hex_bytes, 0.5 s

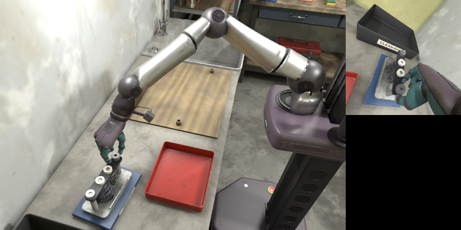R -182 706 561, 0 100 1, -63 1 -77, 19, tips 15 24 124, 15 71 125, 6 44 72, -10 41 64, -22 40 58. Base. Camera 1697, 1 68 73, 100 -1 0

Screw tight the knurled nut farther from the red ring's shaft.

80E8037F97F87F67E4D687F280F8027F880E8038017F180780080080C80A7F38087FB801805
